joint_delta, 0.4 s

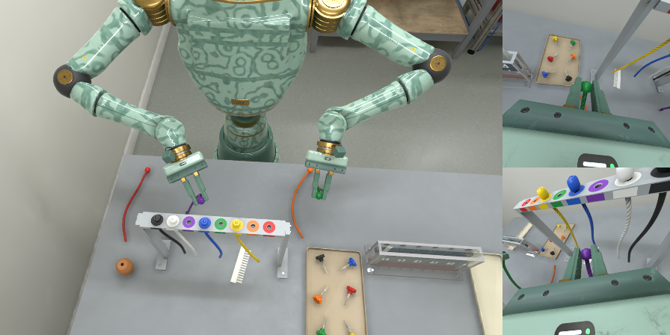R joints 70 45 -99 117 11 -51 -75, 500 -79 263, 75 48 -46, 46 -87 -15, 18. L joints 69 67 -105 130 15 -65 -69, 448 255 234, 80 -12 -59, -13 -99 2, 18. Torso joints 443. Base. Camera 888 95 1109, -51 -4 -86, -7 100 0

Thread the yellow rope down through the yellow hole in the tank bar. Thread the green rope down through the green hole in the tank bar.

R521473526516344568492482 L586415550503564416516482
